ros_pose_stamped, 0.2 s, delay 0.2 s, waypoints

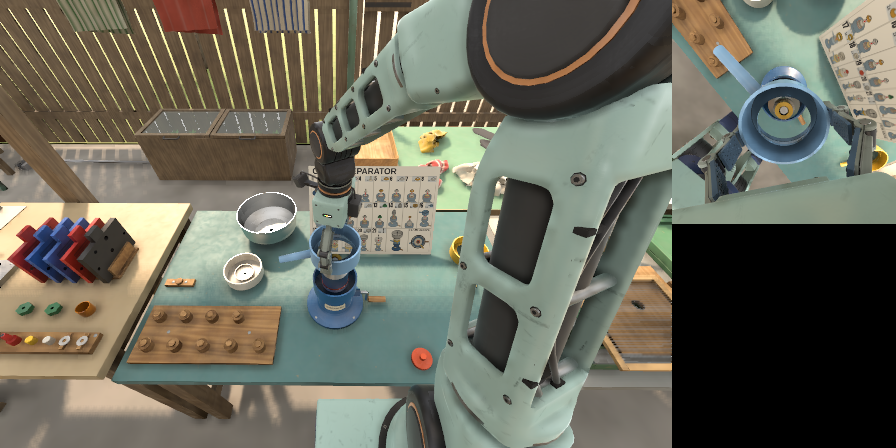R 406 138 254, 0 0 -100, 96 -29 0, 118. Base. Camera 0 135 766, 69 0 -73, 0 -100 0
pose: {position: {x: 0.4062, y: 0.1376, z: 0.2538}, orientation: {x: -0.803, y: -0.597, z: 0.000, w: 0.001}}
gripper: {position: 0.1179}
base: {forward: 0.0000, left: 0.0000, turn_left: 0.000}

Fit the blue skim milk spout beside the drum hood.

pose: {position: {x: 0.4060, y: 0.1392, z: 0.2200}, orientation: {x: -0.805, y: -0.593, z: 0.001, w: 0.000}}
gripper: {position: 0.1100}
base: {forward: 0.0000, left: 0.0001, turn_left: 0.000}
